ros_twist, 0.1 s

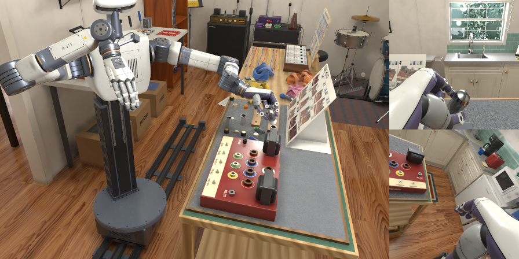R 524 -166 337, 0 0 -100, 100 0 0, 96, tips 15 -12 123, 21 106 124, 4 106 125, -13 107 122, -28 104 102. L 731 321 224, 73 -12 -67, -48 -78 -39, 14, tips 15 -25 124, 15 -65 125, 6 -45 63, -10 -43 56, -22 -42 51. Base. Camera 1423 -538 788, -70 50 -51, 58 82 2

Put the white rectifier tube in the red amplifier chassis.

right_twist: {linear: {x: 0.000, y: 0.000, z: 0.000}, angular: {x: 0.00, y: 0.00, z: 0.00}}
right_gripper: {position: 0.096}
right_thumb: {thumb_x: 0.000, thumb_y: 0.000, thumb_z: 0.000}
right_index: {index_x: 0.000, index_y: 0.000, index_z: 0.000}
right_middle: {middle_x: 0.000, middle_y: 0.000, middle_z: 0.000}
right_ring: {ring_x: 0.000, ring_y: 0.000, ring_z: 0.000}
right_little: {little_x: 0.000, little_y: 0.000, little_z: 0.000}
left_twist: {linear: {x: 0.129, y: -0.115, z: -0.026}, angular: {x: -0.45, y: -0.19, z: 0.48}}
left_gripper: {position: 0.000}
left_thumb: {thumb_x: 0.000, thumb_y: 0.000, thumb_z: 0.000}
left_index: {index_x: 0.000, index_y: 0.000, index_z: 0.000}
left_middle: {middle_x: 0.000, middle_y: 0.000, middle_z: 0.000}
left_ring: {ring_x: 0.000, ring_y: 0.000, ring_z: 0.000}
left_little: {little_x: 0.000, little_y: 0.000, little_z: 0.000}
cmd_vel: {linear: {x: 0.000, y: 0.000}, angular: {z: 0.00}}
